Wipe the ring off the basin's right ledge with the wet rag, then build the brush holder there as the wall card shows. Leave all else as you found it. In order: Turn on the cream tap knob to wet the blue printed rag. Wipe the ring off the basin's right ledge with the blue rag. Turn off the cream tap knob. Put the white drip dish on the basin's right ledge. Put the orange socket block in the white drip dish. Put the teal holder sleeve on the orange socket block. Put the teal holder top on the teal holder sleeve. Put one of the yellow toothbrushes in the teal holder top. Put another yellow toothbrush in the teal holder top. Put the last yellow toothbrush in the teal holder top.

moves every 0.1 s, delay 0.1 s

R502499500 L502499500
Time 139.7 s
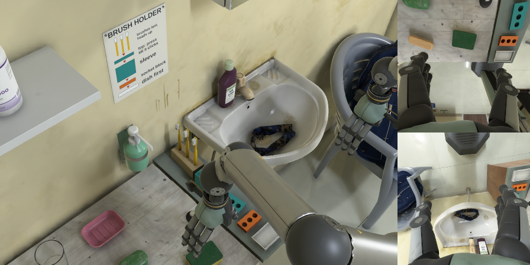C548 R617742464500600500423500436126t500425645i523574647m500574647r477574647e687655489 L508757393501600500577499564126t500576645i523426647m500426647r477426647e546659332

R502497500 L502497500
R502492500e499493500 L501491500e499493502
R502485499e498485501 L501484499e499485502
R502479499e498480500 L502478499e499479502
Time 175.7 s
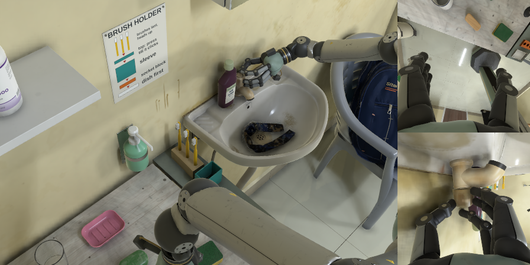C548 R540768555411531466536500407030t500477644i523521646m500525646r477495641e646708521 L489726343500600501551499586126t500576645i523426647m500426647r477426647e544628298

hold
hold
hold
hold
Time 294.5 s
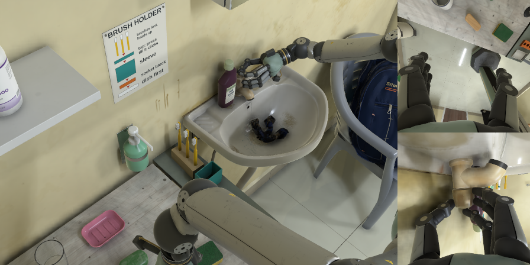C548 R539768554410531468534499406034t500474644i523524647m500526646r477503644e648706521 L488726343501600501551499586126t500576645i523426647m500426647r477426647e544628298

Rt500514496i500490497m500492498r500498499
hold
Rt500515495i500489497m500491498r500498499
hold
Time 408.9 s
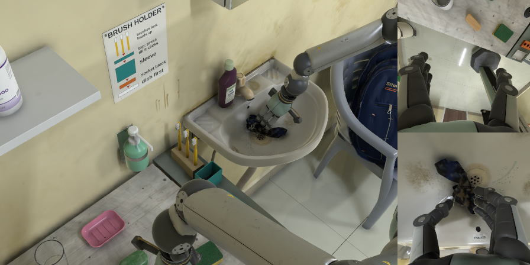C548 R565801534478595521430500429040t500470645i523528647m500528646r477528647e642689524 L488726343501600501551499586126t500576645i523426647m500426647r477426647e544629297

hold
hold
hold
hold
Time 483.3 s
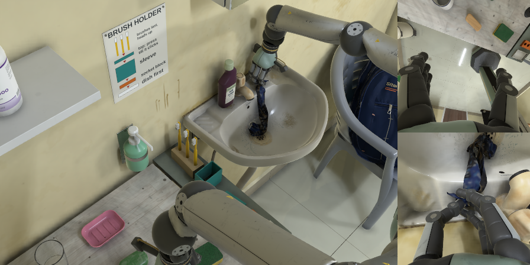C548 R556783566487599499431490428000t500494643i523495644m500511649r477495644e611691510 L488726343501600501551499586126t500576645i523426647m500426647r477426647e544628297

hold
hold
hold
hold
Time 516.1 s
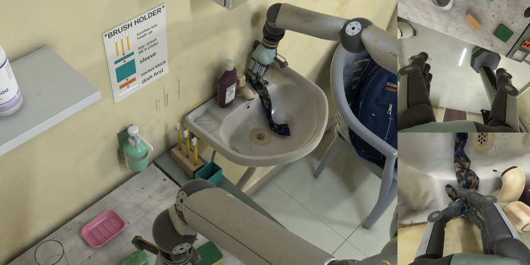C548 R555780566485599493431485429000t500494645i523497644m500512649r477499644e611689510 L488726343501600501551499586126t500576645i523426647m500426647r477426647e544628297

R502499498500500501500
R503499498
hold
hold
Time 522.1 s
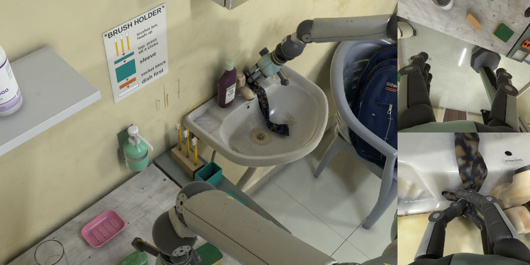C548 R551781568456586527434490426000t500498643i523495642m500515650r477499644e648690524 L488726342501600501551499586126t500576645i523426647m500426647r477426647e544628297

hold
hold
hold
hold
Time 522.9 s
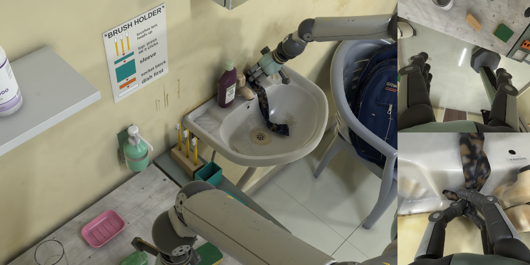C548 R552781569456586527434490426000t500498643i523497642m500515650r477499644e649690524 L488726343501600501551499586126t500576645i523426647m500426647r477426647e544628298

hold
hold
hold
R506497499500500499500
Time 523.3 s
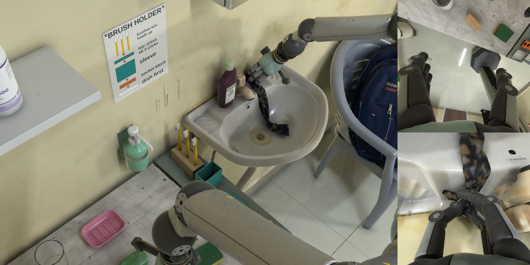C548 R552781569456586527434490426000t500498643i523497642m500515650r477499644e649690524 L488726343501600501551499586126t500576645i523426647m500426647r477426647e544628298

R512494494499500497500
R516493483497500494500t500507497m500484495r500500501
R521492471494501489500t500503499i500502501m500486495r500502501
R521492462492501486500
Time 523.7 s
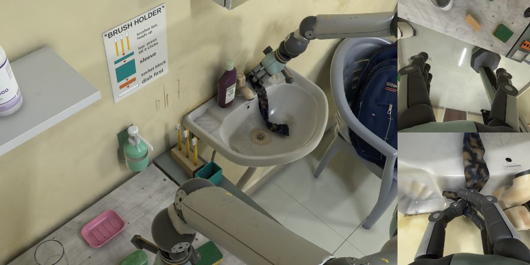C548 R556780566461589525433491426000t500498643i523497644m500515650r477499644e651688525 L488726344501600500551499586126t500576645i523426647m500426647r477426647e544628298

R522496459490501484500t500505498m500486495r500501500
R521499461490501483500t500506497m500485495
R520500464491501484500t500507496i500499499m500484494r500499499
R515500473493501488500t500508496i500498499r500498499e482495497
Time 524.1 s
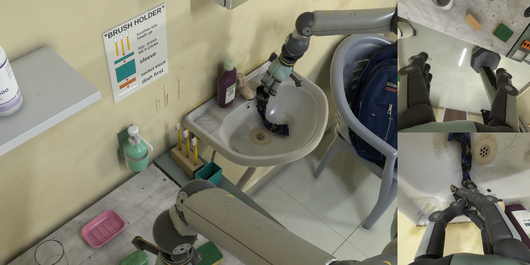C548 R566778549482597513431497428000t500498644i523499645m500515650r477500645e648685525 L488726343501600501551499586126t500576645i523426647m500426647r477426647e544628297

R511500482495501492500t500510495m500483494e485494498
R506499490497501495500t500508496i500499500m500484494r500499500e488498497
R503499495t500504498i500502501m500486495r500501501
R502500498t500503499m500487495r500502501
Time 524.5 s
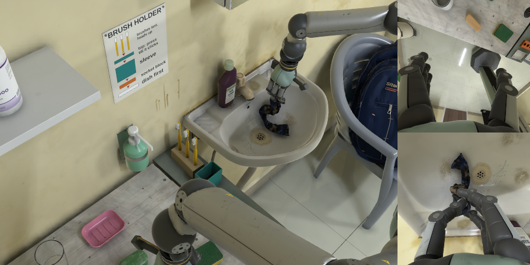C548 R571778541495600506430501429000t500498644i523497644m500515650r477499644e643683524 L488726343501600501551499586126t500576645i523426647m500426647r477426647e544628297

hold
hold
hold
hold
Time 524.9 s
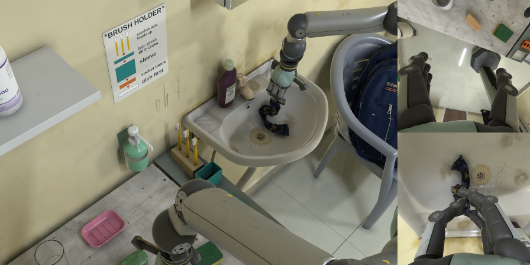C548 R571778540495600506430501429000t500497644i523499645m500514650r477501645e643683524 L488726343501600501551499586126t500576645i523426647m500426647r477426647e544628297

hold
hold
hold
hold
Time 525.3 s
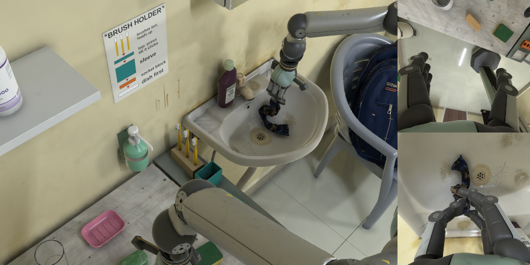C548 R571778540495600506430501429000t500497644i523499645m500514650r477501645e643683524 L488726343501600501551499586126t500576645i523426647m500426647r477426647e544628297

hold
hold
hold
hold
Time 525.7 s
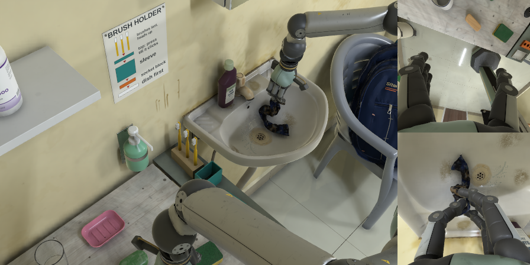C548 R571778540495600506430501429000t500497644i523499645m500514650r477501645e643683524 L488726343501600501551499586126t500576645i523426647m500426647r477426647e544628297

hold
hold
hold
hold
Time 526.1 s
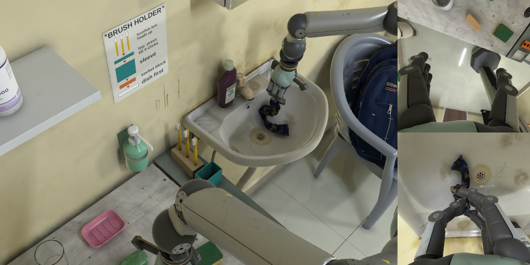C548 R571778540495600506430501429000t500497644i523499645m500514650r477501645e643683524 L488726343501600501551499586126t500576645i523426647m500426647r477426647e544628297

hold
hold
hold
hold
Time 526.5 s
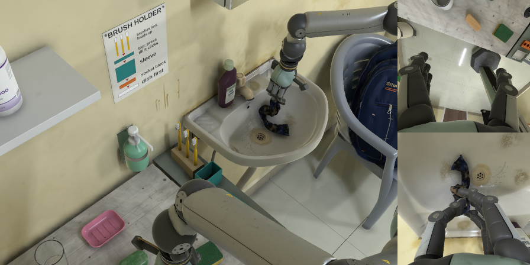C548 R571778540495600506430501429000t500497644i523499645m500514650r477501645e643683524 L488726343501600501551499586126t500576645i523426647m500426647r477426647e544628297

hold
hold
hold
hold
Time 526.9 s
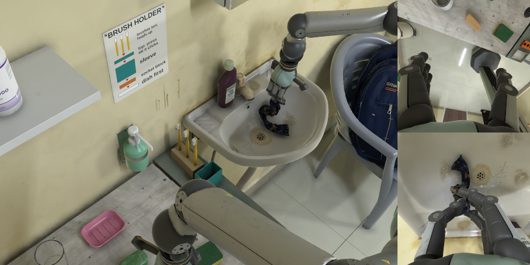C548 R571778540495600506430501429000t500497644i523499645m500514650r477501645e643683524 L488726343501600501551499586126t500576645i523426647m500426647r477426647e544628297

hold
hold
hold
R497503494500500501500
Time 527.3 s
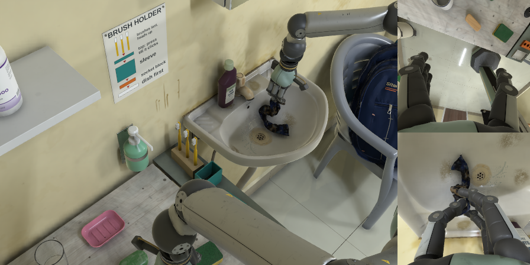C548 R571778540495600506430501429000t500497644i523499645m500514650r477501645e643683524 L488726343501600501551499586126t500576645i523426647m500426647r477426647e544628297

R493509487501500502500
R486517478501499504500
R480523470502499507500
R477527466502499508500
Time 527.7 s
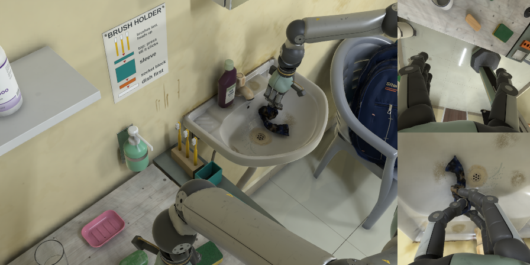C548 R567783535492600506430499429000t500497644i523499645m500514650r477501645e642686523 L488726343501600501551499586126t500576645i523426647m500426647r477426647e544628297

R476528466502499507500t500504498
R474528468502499507500e480516493
R472528470502500508500
R475524477503500508500
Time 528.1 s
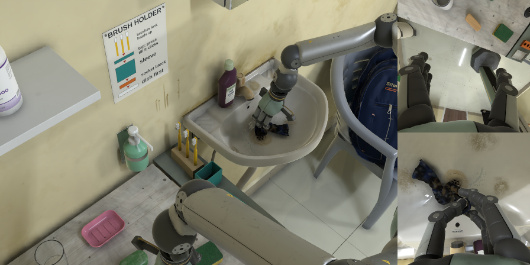C548 R556795521482598509431494428000t500497644i523499645m500514650r477501645e636693521 L488726343501600501551499586126t500576645i523426647m500426647r477426647e544628297

R482520488504500507500t500505498m500486495r500499500
R492515503506500506500t500504498m500487495r500499500
R502511515508501506500t500505498m500486495
R508508522509501506500t500503498m500487495r500501500
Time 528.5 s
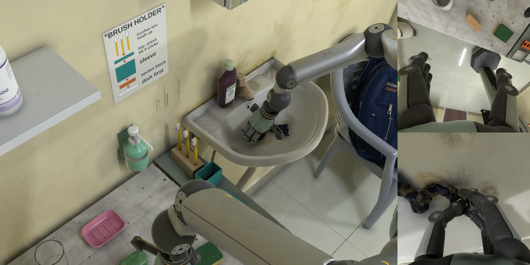C548 R547805516472595516432492427000t500497644i523499645m500514650r477501645e631700519 L488726343501600501551499586126t500576645i523426647m500426647r477426647e544628297

R510505524509501505500
R511505526509502505500
R510506524509502505500t500504499e509502502
R508505521508501504500
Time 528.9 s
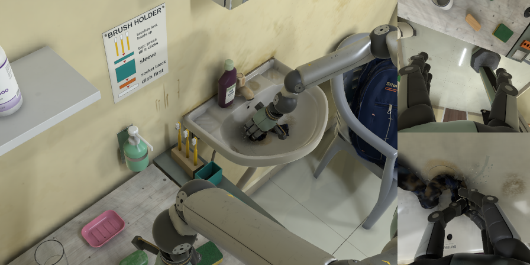C548 R550808526466590529431497428000t500497644i523499645m500514650r477501645e638702520 L488726343501600501551499586126t500576645i523426647m500426647r477426647e544628297

R506502515506501503500
R505501508
R502500502501500501500
hold
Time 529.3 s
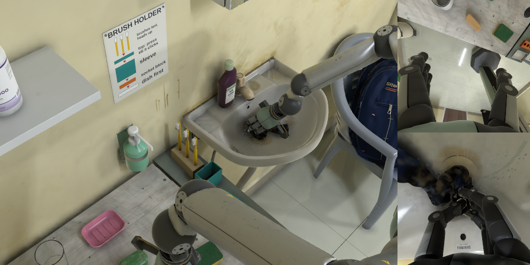C548 R553810533463585537430500429000t500497644i523499645m500514650r477502645e641702521 L488726343501600501551499586126t500576645i523426647m500426647r477426647e544628297

hold
hold
hold
hold
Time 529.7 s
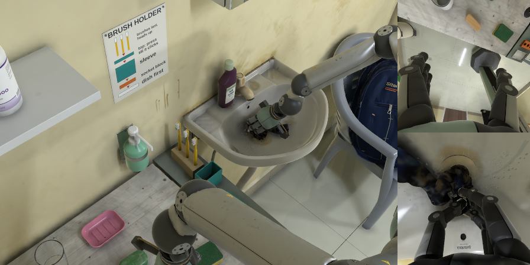C548 R553810533462585537430500429000t500497644i523499645m500514650r477502645e641702521 L488726343501600501551499586126t500576645i523426647m500426647r477426647e544628297

hold
hold
hold
hold
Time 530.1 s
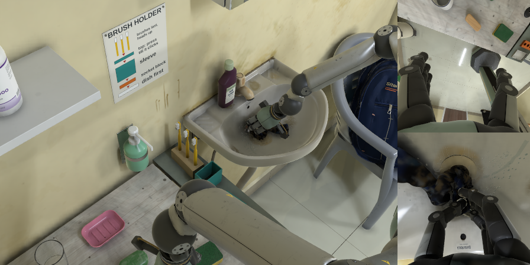C548 R553810533462585537430500429000t500497644i523499645m500514650r477502645e641702521 L488726343501600501551499586126t500576645i523426647m500426647r477426647e544628297

hold
hold
hold
Rt500503498i500501500
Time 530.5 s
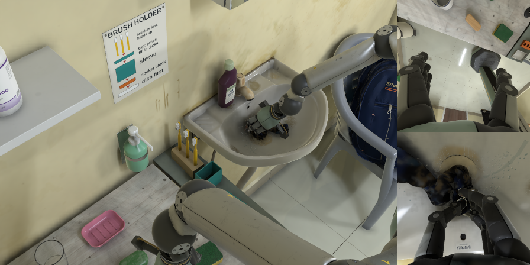C548 R553810533462585537430500429000t500497644i523499645m500514650r477502645e641702521 L488726343501600501551499586126t500576645i523426647m500426647r477426647e544628297

Rt500497500i500507502m500493497r500505501
Rt500486501i500517502m500503497r500515501
Rt500479501i500521501m500509497r500515500
Rt500479501i500519501m500512498r500516501
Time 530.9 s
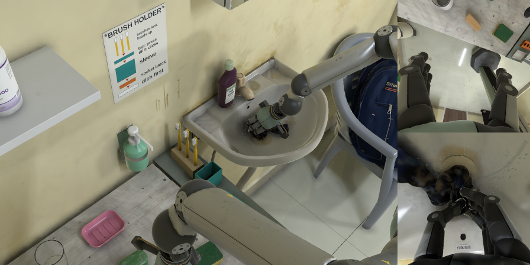C548 R553810533462585537430500429002t500493644i523505646m500513648r477506646e641702521 L488726343501600501551499586126t500576645i523426647m500426647r477426647e544628297

Rt500486500i500512500r500512500
Rt500493500m500504500r500508501
Rt500498500
hold
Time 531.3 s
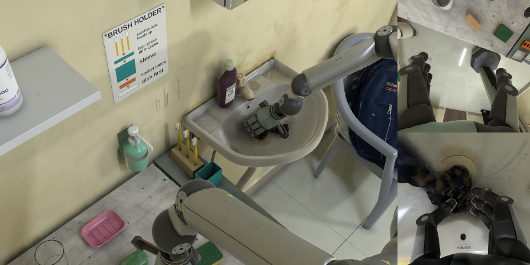C548 R553810533462585537430500429031t500475645i523523647m500524647r477522646e641702521 L488726343501600501551499586126t500576645i523426647m500426647r477426647e544628297

hold
hold
hold
R502498500
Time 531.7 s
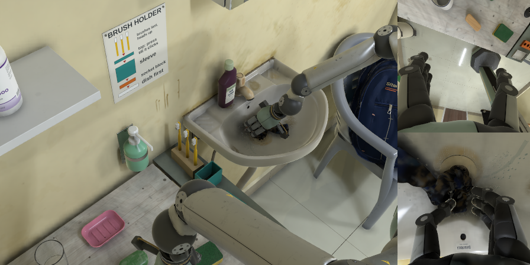C548 R553810533462585537430500429032t500474645i523524646m500524647r477523647e641702521 L488726343501600501551499586126t500576645i523426647m500426647r477426647e544628297

R502497499
R502497499
R502496498501500500500
R503493497
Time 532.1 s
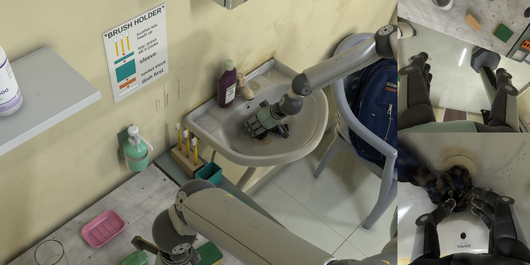C548 R553809533462585537430500429032t500474645i523524646m500524647r477523647e641702521 L488726343501600501551499586126t500576645i523426647m500426647r477426647e544628297

R506486495501499500500
R509480494501498500500
R508479496504493500500
R506480499508489500500
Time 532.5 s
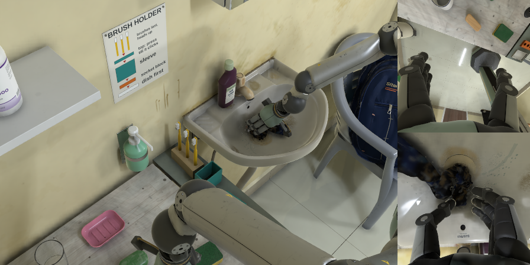C548 R555804531462584538431501428032t500474645i523524646m500524647r477523647e644699522 L488726343501600501551499586126t500576645i523426647m500426647r477426647e544628297

R504482501510487499500
R503483503511486499500
R502484504511486499500
R502484503512486499500e508490502
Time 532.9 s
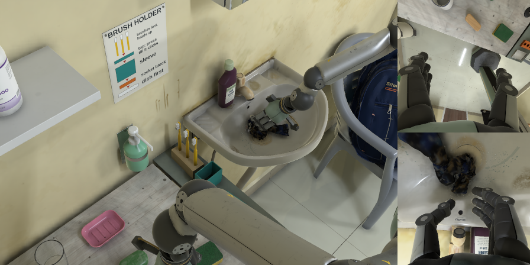C548 R556796532455580541445512417032t500474645i523524646m500524647r477523647e650695524 L488726343501600501551499586126t500576645i523426647m500426647r477426647e544628297

R503485503512486499500
R503485503512487498500
R503485504513487498500
R501484504513487499500
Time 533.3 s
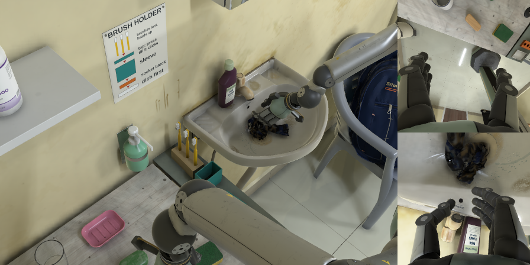C548 R557789533448573545464529411032t500474645i523524646m500524647r477523647e655691525 L488726343501600501551499586126t500576645i523426647m500426647r477426647e544628297

R502485504513488499500
R501485504514488498500e513500501
R501486503513488498500e513502500
R501487503514488498500e513502500
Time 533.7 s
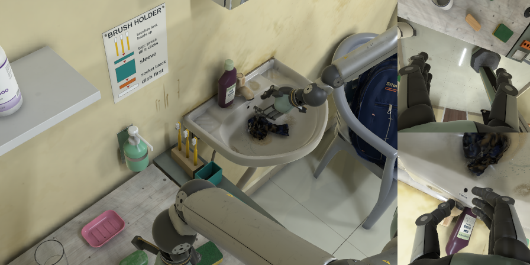C548 R557783535441565548482547414032t500474645i523524646m500524647r477523647e661690525 L488726343501600501551499586126t500576645i523426647m500426647r477426647e544628298

R501487504514488498500e512504499
R500487504514488498500e510504499
R500488504514488498500e509504499
R499488503514489499500e507504499
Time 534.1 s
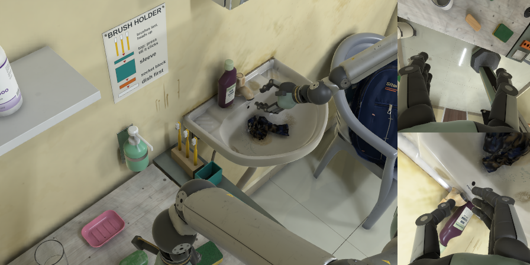C548 R557777537435558549499564423032t500474645i523524646m500524647r477523647e667691525 L488726343501600501551499586126t500576645i523426647m500426647r477426647e544628298

R499488504515489499500e506503499
R500489504516489498500e505503499
R500490504515490498500e505505499
R499489504515491498500e504505499
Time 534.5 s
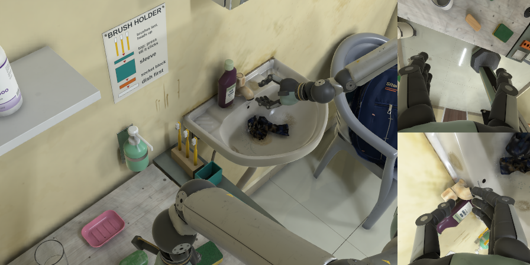C548 R556772539428549549513579440032t500474645i523524646m500524647r477523647e670692524 L488726343501600501551499586126t500576645i523426647m500426647r477426647e544628298

R499489504516491498500
R498488504516491499500
R497490505516491499500
R494491506516492499500
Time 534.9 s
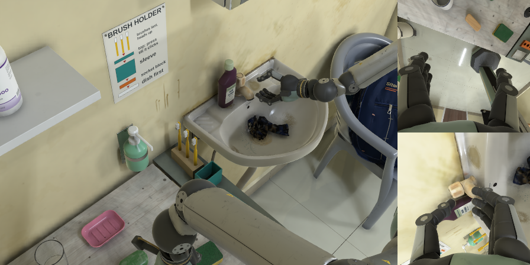C548 R555767541422539549522590462032t500474645i523524646m500524647r477523647e672693524 L488726343501600501551499586126t500576645i523426647m500426647r477426647e544628298

R489494507513494499500e492508500
R486496510510496499500e490509500
R486499509
R488500507
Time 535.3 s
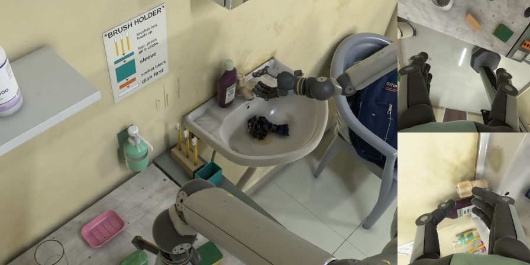C548 R550765545418532548527595483032t500474645i523524646m500524647r477523647e670695524 L488726343501600501551499586126t500576645i523426647m500426647r477426647e544628298

R493501504500500500500
R497500501
hold
hold
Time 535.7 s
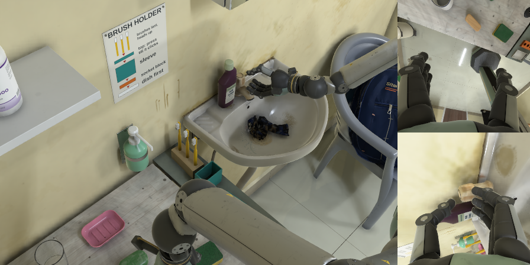C548 R546765547418531548527595484032t500474645i523524646m500524647r477523647e667696524 L488726343501600501551499586126t500576645i523426647m500426647r477426647e544628298

hold
hold
R501499500t500483500i500499500m500491500r500499500
Rm500486495
